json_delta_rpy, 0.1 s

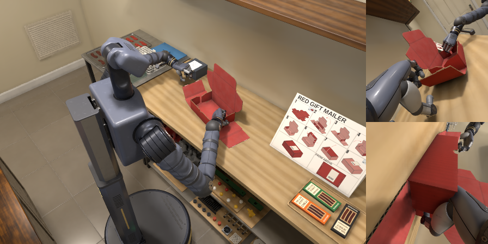R 586 29 831, 85 -4 -52, 6 100 2, 0, tips 18 37 107, 19 50 108, 6 46 62, -10 43 56, -22 42 51. L 559 395 880, 19 -56 -80, -26 76 -60, 29, tips 16 -17 107, 16 -78 107, 6 -44 75, -10 -40 66, -22 -39 60. Base. Camera -174 -882 1975, 34 63 -70, 86 -51 -5

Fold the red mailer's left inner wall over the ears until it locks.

{"left": {"position": {"x": -0.8, "y": 0.1, "z": -3.3}, "rotation": {"roll": -0.7, "pitch": -0.5, "yaw": 0.0}}}
